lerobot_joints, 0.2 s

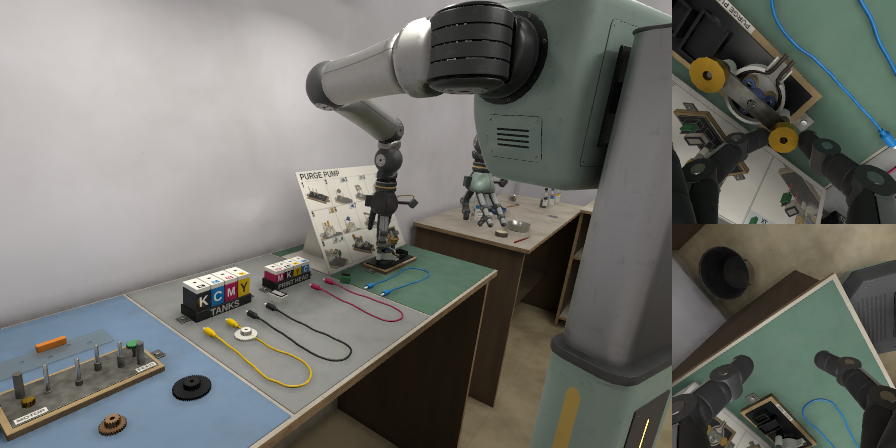R joints 106 56 -125 114 -66 -1 -24, 463 -313 147, 1 0 -100, -98 18 -1, 50, tips 0 -35 145, 23 103 129, 0 33 147, -23 101 131. L joints 85 9 -106 83 -72 -4 134, 515 5 87, 1 -1 -100, -86 51 -1, 21, tips 0 20 145, 23 -98 134, 0 -19 147, -23 -102 130. Torso joints 834. Base. Camera -362 702 427, 82 -51 -26, -51 -86 7
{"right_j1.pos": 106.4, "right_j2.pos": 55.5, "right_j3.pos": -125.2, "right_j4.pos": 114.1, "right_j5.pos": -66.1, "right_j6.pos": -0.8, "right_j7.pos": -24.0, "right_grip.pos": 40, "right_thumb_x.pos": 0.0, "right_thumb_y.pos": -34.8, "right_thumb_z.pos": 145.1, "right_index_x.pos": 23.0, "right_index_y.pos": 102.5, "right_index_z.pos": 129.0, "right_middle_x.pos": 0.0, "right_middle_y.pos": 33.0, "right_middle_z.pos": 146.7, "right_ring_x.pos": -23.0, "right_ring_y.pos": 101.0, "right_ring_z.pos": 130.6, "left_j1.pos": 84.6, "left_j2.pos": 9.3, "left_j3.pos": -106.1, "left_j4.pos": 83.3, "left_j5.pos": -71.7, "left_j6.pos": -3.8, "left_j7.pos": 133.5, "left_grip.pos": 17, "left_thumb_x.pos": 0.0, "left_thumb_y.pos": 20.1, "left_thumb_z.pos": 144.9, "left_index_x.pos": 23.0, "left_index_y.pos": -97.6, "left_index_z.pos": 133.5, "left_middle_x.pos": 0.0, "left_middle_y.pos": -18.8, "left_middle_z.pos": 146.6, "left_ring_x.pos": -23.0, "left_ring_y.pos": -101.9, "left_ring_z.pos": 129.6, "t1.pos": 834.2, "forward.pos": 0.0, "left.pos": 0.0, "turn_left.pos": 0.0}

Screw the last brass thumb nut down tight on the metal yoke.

{"right_j1.pos": 106.5, "right_j2.pos": 55.6, "right_j3.pos": -125.2, "right_j4.pos": 114.1, "right_j5.pos": -66.2, "right_j6.pos": -0.8, "right_j7.pos": -24.0, "right_grip.pos": 40, "right_thumb_x.pos": 0.0, "right_thumb_y.pos": -35.1, "right_thumb_z.pos": 145.1, "right_index_x.pos": 23.0, "right_index_y.pos": 102.6, "right_index_z.pos": 128.9, "right_middle_x.pos": 0.0, "right_middle_y.pos": 33.1, "right_middle_z.pos": 146.7, "right_ring_x.pos": -23.0, "right_ring_y.pos": 102.9, "right_ring_z.pos": 128.8, "left_j1.pos": 87.6, "left_j2.pos": 8.5, "left_j3.pos": -110.6, "left_j4.pos": 84.4, "left_j5.pos": -68.1, "left_j6.pos": -0.8, "left_j7.pos": 111.2, "left_grip.pos": 4, "left_thumb_x.pos": 0.0, "left_thumb_y.pos": 13.2, "left_thumb_z.pos": 142.0, "left_index_x.pos": 23.0, "left_index_y.pos": -94.4, "left_index_z.pos": 135.6, "left_middle_x.pos": 0.0, "left_middle_y.pos": -6.1, "left_middle_z.pos": 142.0, "left_ring_x.pos": -23.0, "left_ring_y.pos": -95.8, "left_ring_z.pos": 134.7, "t1.pos": 833.8, "forward.pos": 0.1, "left.pos": -0.1, "turn_left.pos": 0.0}
